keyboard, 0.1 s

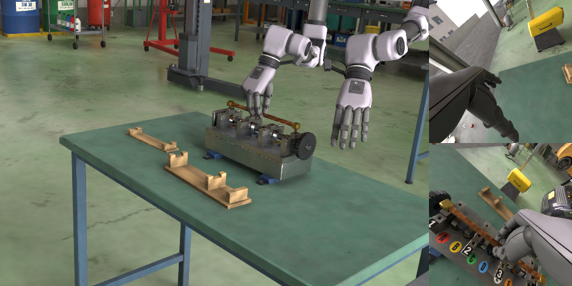R 167 444 1560, 14 98 16, -69 21 -70, 7, tips 15 35 124, 21 56 125, 5 56 125, -12 43 56, -28 40 51. L 332 400 1251, 0 100 0, 32 0 95, 96, tips 15 12 123, 26 -105 124, 5 -106 125, -16 -106 122, -40 -102 103. Base. Camera 609, 2 33 94, 100 -6 0

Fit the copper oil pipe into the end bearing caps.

R> f1 x7
